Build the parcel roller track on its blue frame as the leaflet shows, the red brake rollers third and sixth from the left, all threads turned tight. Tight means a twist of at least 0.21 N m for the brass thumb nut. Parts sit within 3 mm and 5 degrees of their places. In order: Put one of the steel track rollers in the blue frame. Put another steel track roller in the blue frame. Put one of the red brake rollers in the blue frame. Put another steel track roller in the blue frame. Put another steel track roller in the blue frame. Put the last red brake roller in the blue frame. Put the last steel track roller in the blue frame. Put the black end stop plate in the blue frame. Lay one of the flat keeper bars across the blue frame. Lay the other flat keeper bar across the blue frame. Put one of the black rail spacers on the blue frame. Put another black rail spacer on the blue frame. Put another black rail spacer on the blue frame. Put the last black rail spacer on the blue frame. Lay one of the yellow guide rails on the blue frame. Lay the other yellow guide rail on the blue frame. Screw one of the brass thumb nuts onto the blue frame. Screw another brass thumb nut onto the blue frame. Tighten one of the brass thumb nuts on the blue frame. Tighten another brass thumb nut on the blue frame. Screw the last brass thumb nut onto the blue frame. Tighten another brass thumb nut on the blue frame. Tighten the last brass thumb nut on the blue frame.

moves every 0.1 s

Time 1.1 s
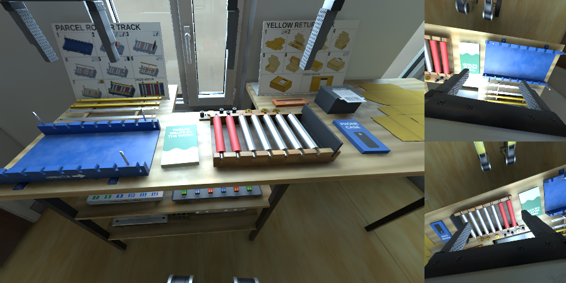C544 R525523318500600500400500502110e585480280 L441523329500600500400500502110e403483269 E502544

hold
R500497500 L500497500
R500490500e500491500 L500490500e500491500
R500482500e500482500 L500482500e500482500
R500477500e499478500 L500477500e500478500
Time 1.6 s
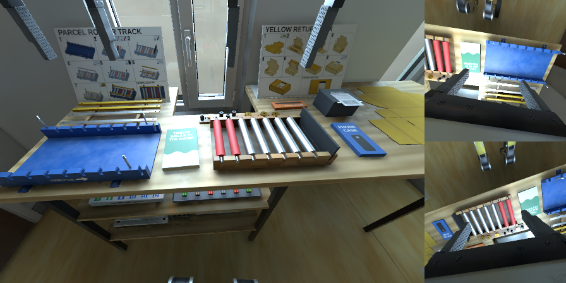C544 R525522318500600500400500502110e585482280 L441523329500600500400500501110e403484270 E502544

R500476500e499478500 L500476500e501478500
R500478500e500479500 L500478500e500479500
R500484499e501480500 L500484500e499481500
R500493500e501488501 L500493500e498488500
hold
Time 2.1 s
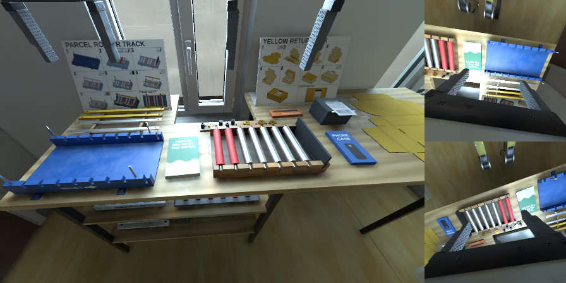C544 R525523318500600500400500502110e585481280 L442524329500600500400500502110e403483270 E502544

hold
hold
hold
hold
B500500503
B500500510
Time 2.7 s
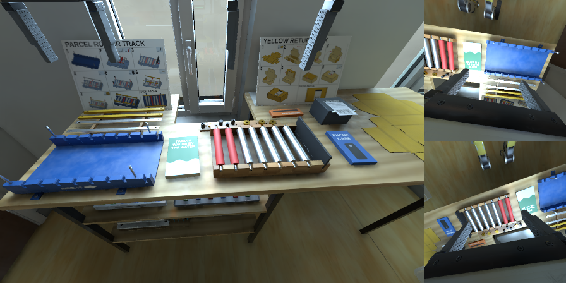C544 R525523318500600500400500502110e585481280 L441524329500600500400500502110e403483269 E502544

B500500518
B500500525
R499500500 B500500532
L499500500 B500500539
B500500545
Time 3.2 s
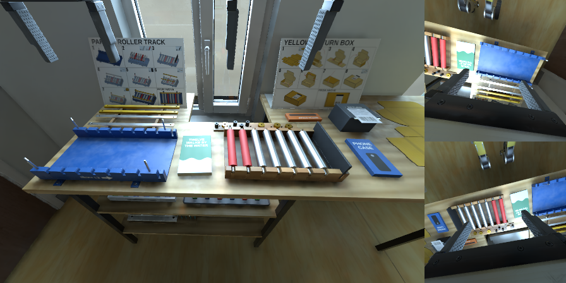C544 R524523318500600500400500502110e585481280 L441524329500600500400500502110e403483269 E502544

L499500499 B500500551
B500500558
B500500563
R499500500 B500500567
B500500571
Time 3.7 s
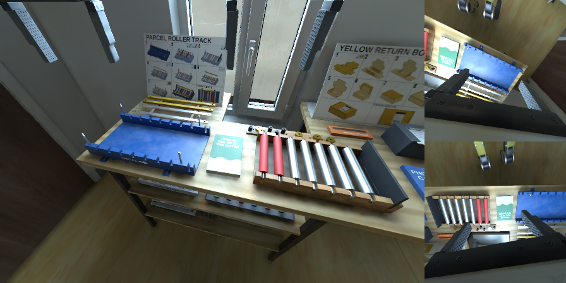C544 R524523318500600500400500502110e585481280 L441524329500600500400500502110e403483269 E502544

B500500575
B500500578
L499500500 B500500580
B500500581
B500500582
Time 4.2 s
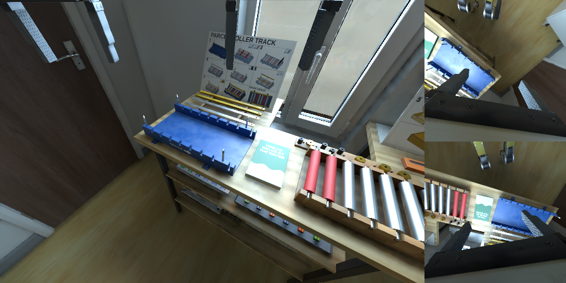C544 R524523318500600500400500502110e585481280 L441524329500600500400500502110e403483269 E502544

B500500582
B500500581
B500500580
B500500579
B500500576
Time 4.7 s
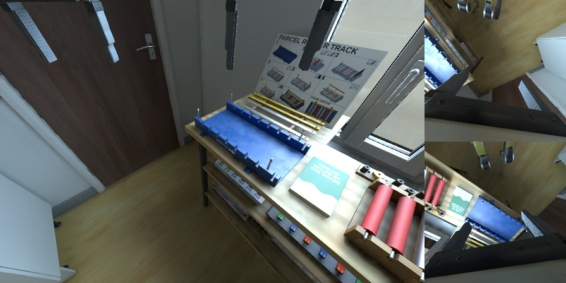C544 R524523318500600500400500502110e585481280 L441524329500600500400500502110e403483269 E502544

B500500572
B500500568
B500500564
B500500559
L501500500 B500500553
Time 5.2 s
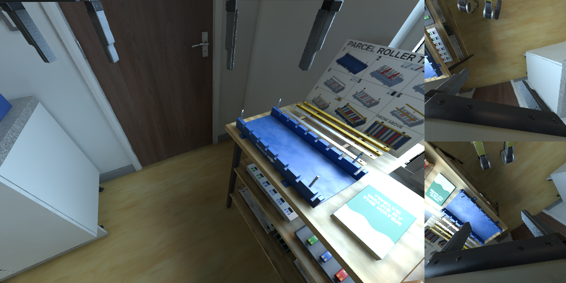C544 R524523318500600500400500502110e585481280 L441524329500600500400500502110e403483269 E502544

B500500547
B500500541
B500500534
B500500526
R501500500 B500500519
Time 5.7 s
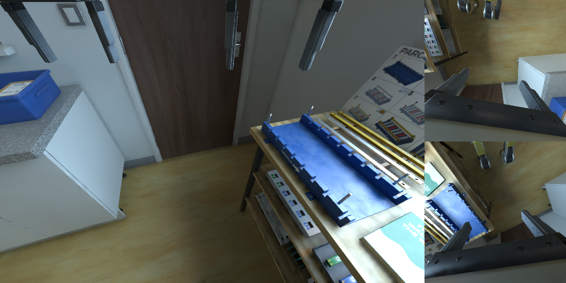C544 R524523318500600500400500502110e585481280 L441524329500600500400500502110e403483269 E502544

L501500500 B500500512
R501500499 L501500501 B501500505
B508500501
B520500500
B534500500
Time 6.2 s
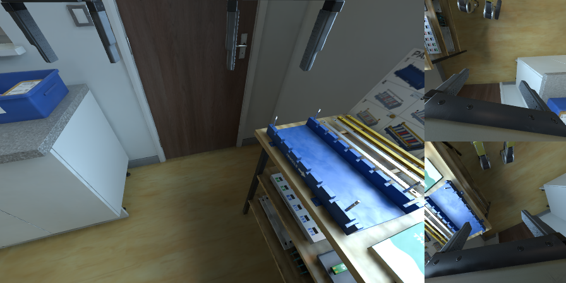C543 R525522318500600501400500502110e585481281 L441523329500600500400500502110e403483270 E502544

R500501504 L500501503 B547500500
B555500500
B559500500
B559500500
B555500500
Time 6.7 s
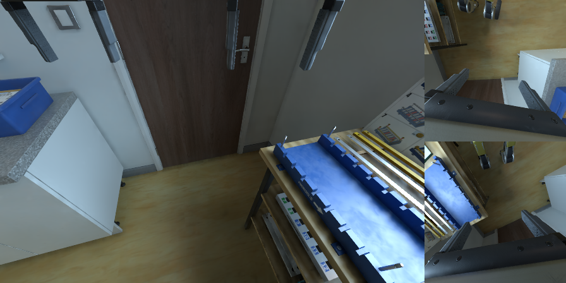C544 R525523318500600500400500502110e585481280 L441524329500600500400500502110e403483269 E502544

B547500500
B536500500
B522500500
B509500499
B500500493
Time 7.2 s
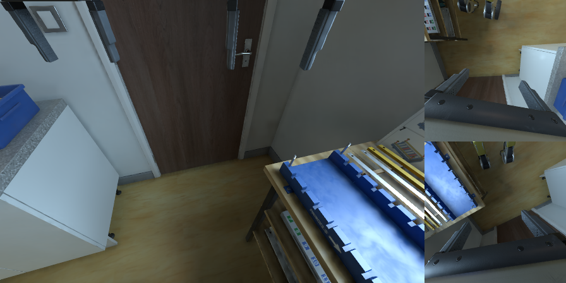C544 R525523318500600500400500502110e585481280 L441524329500600500400500502110e403483269 E502544

B498500481
R501500499 L501500500 B499500467
B501500455
B501500445
R501500500 L501500500 B501500436
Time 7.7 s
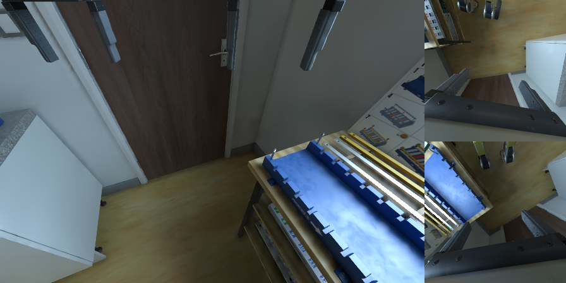C544 R525523318500600500400500502110e585481280 L442524329500600500400500502110e403483270 E502544

B500500430
R501500500 B500500427
B500500427
B500500429
L500500500 B500500434
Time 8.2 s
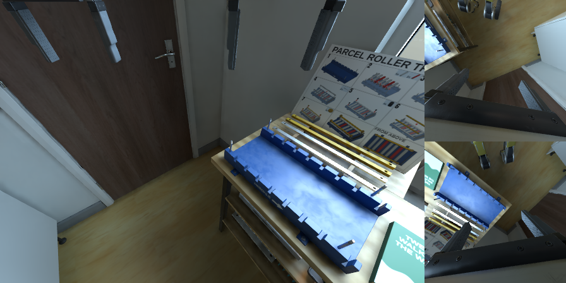C544 R525523318500600500400500502110e585481280 L442524329500600500400500502110e403483270 E502544

B500500441
B500500450
B500500461
R499500500 B500500474
L499500499 B500500488
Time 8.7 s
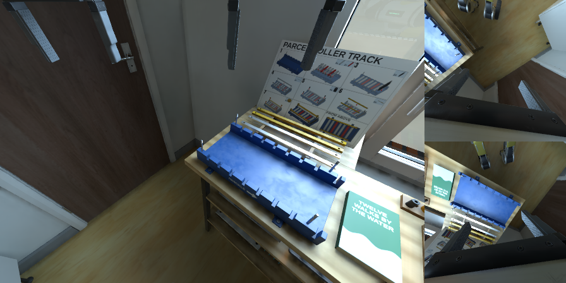C544 R525523318500600500400500502110e585481280 L442524329500600500400500501110e403483270 E502544

R498500500 L498500499
hold
hold
hold
hold
E488500
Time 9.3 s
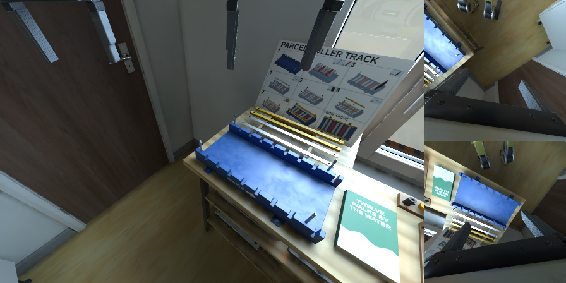C544 R525523318500600500400500502110e585481280 L441524329500600500400500502110e403483270 E502544

E462499
E432498
E414498
E419498
E444499
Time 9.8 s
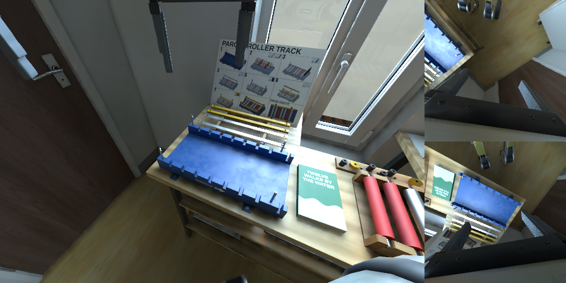C543 R495523320500600500405500470110e564481304 L413524304500600500405500469110e395483235 E483544

hold
hold
hold
hold
hold
hold
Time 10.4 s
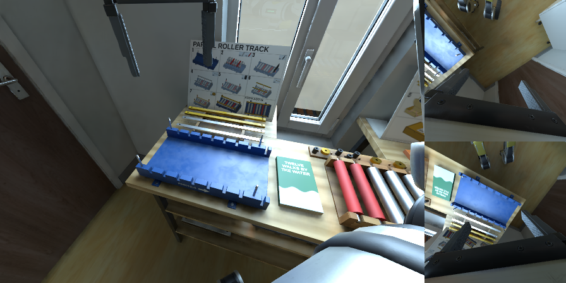C543 R486523319500600500408500460110e556481310 L406524294500600500408500460110e395483224 E477544

R506502501500505500500 L497501494
R513506502500511500500 L494501485
R524510502500519500500 L489502473
R533513503500526500500 L485503464e481520469
R538515504500530500500 L483504460
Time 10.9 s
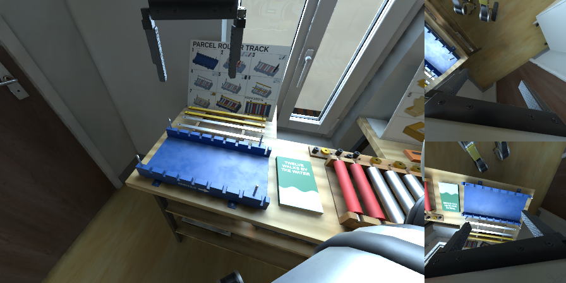C543 R498528320500600500400500492110e567482309 L400525281500600500408500460110e390488214 E477544

R540516505500532500500e539505491 L483504462
R542517505500533500500e538507489 L487503471
R542517505500533499500e537510490 L492501481
R541517506499533499500e536513490 L497501491e496508495
R541517505499533500500
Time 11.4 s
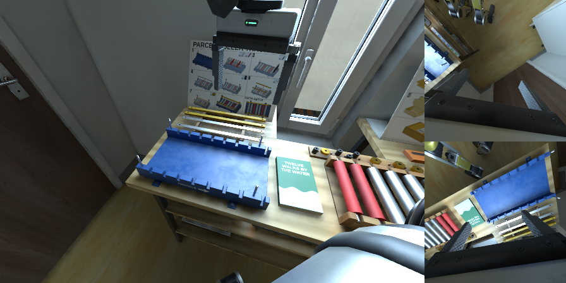C543 R521537323500600500415500553110e588487304 L396526270500600500408500460110e385497203 E477544

R541517505500533500500e536527492
R541517505500533499500e534531493 L500499500
R541517505500533499500e532535492
R541517505500533499500
R541517505500532499500
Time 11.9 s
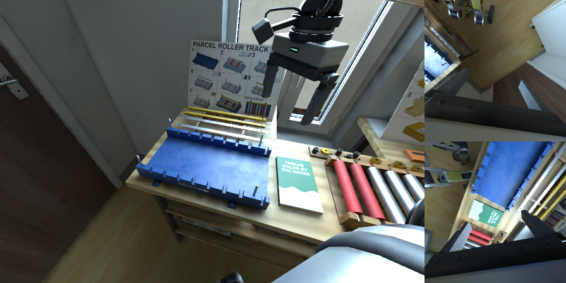C543 R543547326500600500463500593110e607505299 L395526270500600500408500460110e385497203 E477544

R541516504500532499500
R540517502500533500500
R540517500500533500489
R539517496500533499500
R537516491500532499481
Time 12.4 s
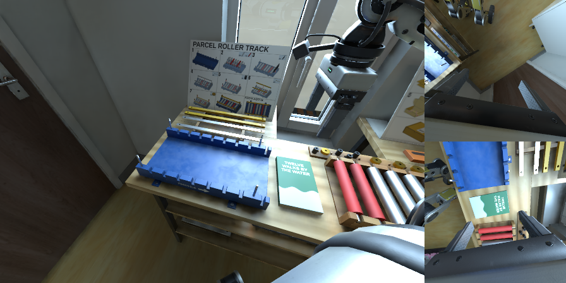C543 R565556326499600500525500597089e619527288 L395526270500600500408500460110e385497203 E477544

R532514489500528499500e511532477
R527512490500523499500e509519476
R526511490499522499489e508511475
R530512488500525500500e508513468
R535515486500530500490e508512461
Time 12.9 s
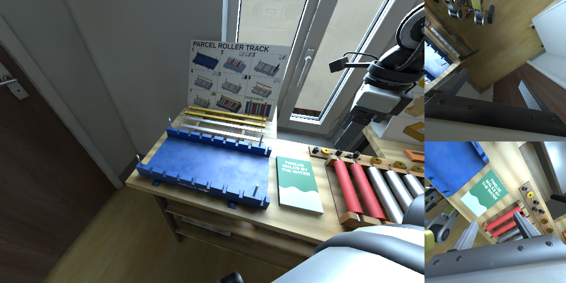C543 R582563320499600500568500573068e624539273 L395526270500600500408500460110e385497203 E477544

R537517485500532500500e507506456
R537517485500533499489e505499456
R537517485500533499500e503492455
R537517484500532500490e500486456
R538516484500532500500e498479458
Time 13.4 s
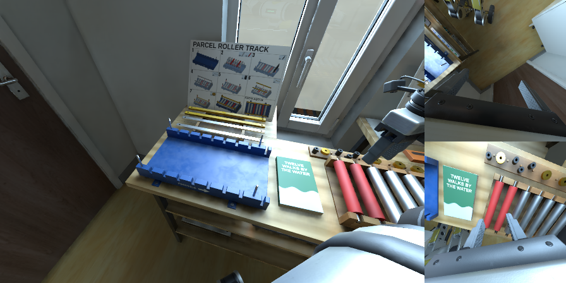C543 R603573312499600500598501519047e627538248 L395526270500600500408500460110e385497203 E477544

R537516485500532499492e497475463
R535517487500530499500e496483471
R531517488500526500500e496495478
R523517491500518500500e496501486 Le499499500
R515516495500510500500e498502492
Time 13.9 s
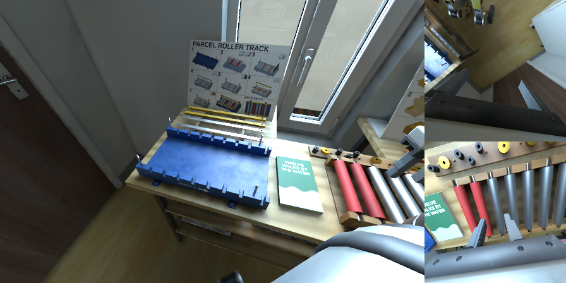C543 R619582306500600500596500473039e625531234 L395526270500600500408500460110e385497203 E477544

R508511498e499502496 Le499501500
R504506499500501499497
R501503500
hold
hold
R500500500
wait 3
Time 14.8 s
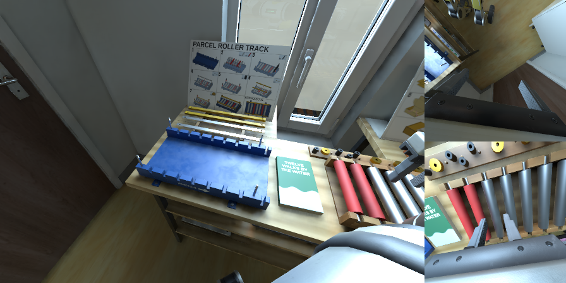C543 R620585305500600500596500471036e625531233 L395526270500600500408500460110e385497203 E477544

R500505501
R499510501
R499516502
R499521502
R499524502e501504504
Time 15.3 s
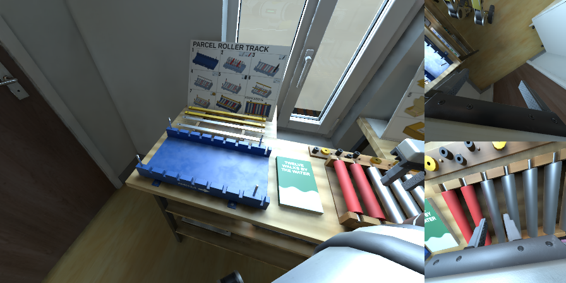C543 R620592306500600500596500471036e625532234 L395526270500600500408500460110e385497203 E477544

R500524501500499500500e501506503 Le501498499
R500520501e500506501
R500516501
R500512500
R500506500
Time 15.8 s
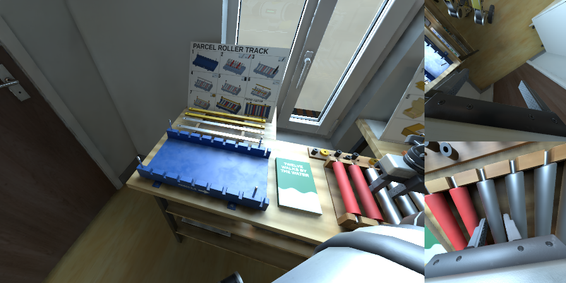C543 R620604306500600500596500472036e625535236 L395528270500600500408500460110e384497203 E477544

R500502500
hold
hold
R500500500500500500464
hold
